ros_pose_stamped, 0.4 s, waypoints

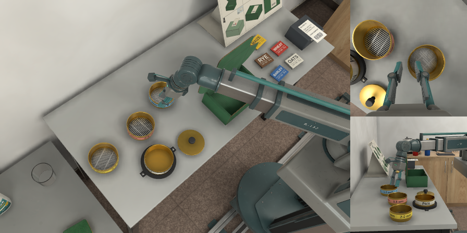R 627 341 76, 24 23 -94, 69 -72 0, 31. Camera 230 784 1135, 26 -36 -89, -67 -74 10
pose: {position: {x: 0.6275, y: 0.3409, z: 0.0761}, orientation: {x: -0.915, y: -0.368, z: -0.155, w: 0.062}}
gripper: {position: 0.0306}

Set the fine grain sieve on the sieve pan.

pose: {position: {x: 0.6277, y: 0.3406, z: 0.0637}, orientation: {x: -0.915, y: -0.368, z: -0.154, w: 0.062}}
